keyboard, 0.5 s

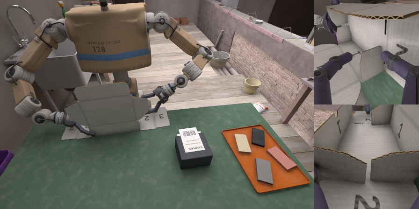R -340 585 557, 94 32 15, 16 2 -99, 126, tips 0 -81 142, 0 88 137. L -101 550 596, -83 49 -26, 50 86 1, 46, tips 0 31 146, 0 -31 147. Base. Camera 615, -3 66 75, 100 5 0

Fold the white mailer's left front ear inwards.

R> d1 L> d34 w74 i6 q6 j5 x1
